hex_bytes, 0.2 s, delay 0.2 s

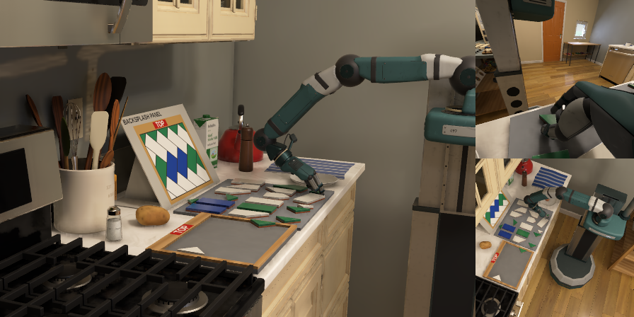R 273 516 2039, 53 80 28, 47 0 -88, 16, tips 15 25 125, 16 68 126, 6 44 75. Base. Camera 540, 1 20 98, 100 -3 0

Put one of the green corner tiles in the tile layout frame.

800800800800800800E467F084E7FF7F77B17FF800800800800800800
